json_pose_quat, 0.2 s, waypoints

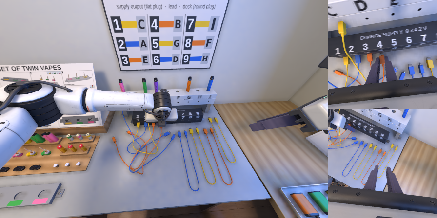R 359 -326 221, 44 16 -88, 34 -94 0, 26. L 531 -13 38, 40 0 -92, 0 -100 0, 16. Base. Head -4 42. Camera 153 -5 498, 74 -5 -67, -6 -100 0
{"right": {"position": [0.359, -0.326, 0.221], "rotation": [0.043, -0.955, -0.169, -0.240], "gripper": 0.026}, "left": {"position": [0.531, -0.013, 0.038], "rotation": [0.002, -0.979, -0.002, -0.206], "gripper": 0.016}, "base": [0.000, 0.000, 0.000], "head": [-0.062, 0.739]}

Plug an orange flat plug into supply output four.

{"left": {"position": [0.541, -0.013, 0.038], "gripper": 0.000}, "head": [-0.062, 0.740]}
